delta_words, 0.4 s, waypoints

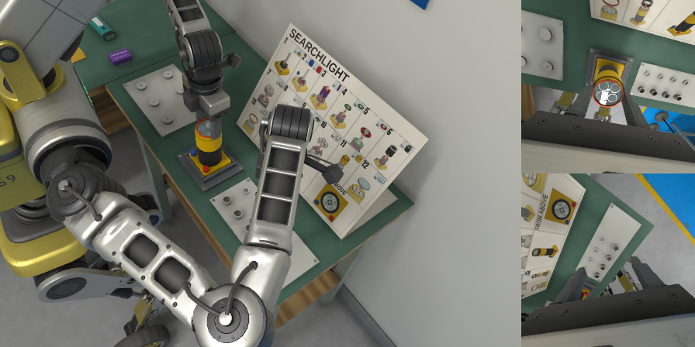R 73 677 405, 0 100 0, -15 0 -99, 80. L -75 710 610, 0 100 0, 59 0 -81, 53. Base. Camera 860, 5 83 56, 100 -6 0

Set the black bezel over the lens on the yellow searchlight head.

L up 5 open 15 B500500500
